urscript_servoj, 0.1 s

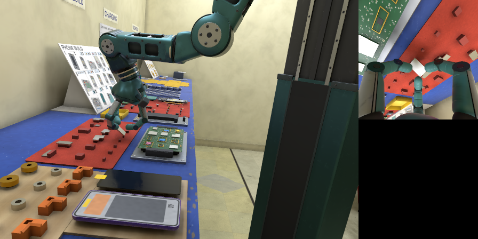R joints 39 16 74 -15 -113 -25, 362 -260 36, 19 -14 -97, 94 -25 22, 29, tips 0 -23 136, 20 12 137, -20 11 137. Torso joints 813. Base. Camera 474 457 262, -38 -89 -25, -93 37 9
servoj([0.6822, 0.2838, 1.2933, -0.2676, -1.9791, -0.4406])
rq_move(204)
set_thumb([0.000, -0.023, 0.136])
set_index([0.020, 0.012, 0.137])
set_middle([-0.020, 0.011, 0.137])
set_torso([0.813])
set_base([0.000, 0.000, 0.0000])

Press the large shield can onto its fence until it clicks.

servoj([0.6273, 0.2015, 1.4089, -0.4496, -1.9802, -0.7442])
rq_move(209)
set_index([0.018, 0.010, 0.136])
set_middle([-0.017, 0.010, 0.136])
set_base([0.000, 0.000, -0.0001])
